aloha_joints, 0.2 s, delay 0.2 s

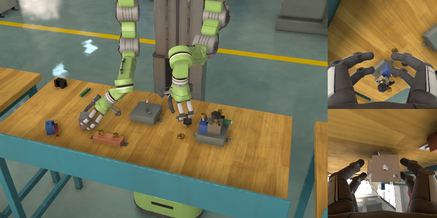R joints -19 -19 22 87 99 107 145, 424 -277 39, 25 -69 -68, 94 35 0, 81, tips 18 -48 146, 18 48 147, -18 48 147, -18 -48 147. L joints -4 -27 76 64 60 -147 105, 449 169 173, 0 0 -100, -75 -66 0, 33, tips 18 25 131, 18 -25 130, -18 -25 130, -18 25 130. Torso joints 840. Base. Camera 1528 488 991, -77 -28 -57, -32 95 -2
[-0.076, -0.479, 1.325, 1.115, 1.039, -2.565, 1.835, 0.26, 0.018, 0.025, 0.131, 0.018, -0.025, 0.130, -0.018, -0.025, 0.130, -0.018, 0.025, 0.130, -0.324, -0.330, 0.376, 1.512, 1.724, 1.868, 2.534, 0.64, 0.018, -0.048, 0.146, 0.018, 0.048, 0.147, -0.018, 0.048, 0.147, -0.018, -0.048, 0.147, 0.840, 0.000, 0.000, 0.000]

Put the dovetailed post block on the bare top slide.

[-0.076, -0.479, 1.326, 1.115, 1.039, -2.566, 1.835, 0.26, 0.018, 0.025, 0.131, 0.018, -0.024, 0.131, -0.018, -0.024, 0.131, -0.018, 0.024, 0.131, -0.169, -0.353, 0.441, 1.589, 1.959, 1.890, 2.322, 0.64, 0.018, -0.049, 0.146, 0.018, 0.048, 0.147, -0.018, 0.048, 0.147, -0.018, -0.048, 0.147, 0.840, 0.000, 0.000, 0.000]
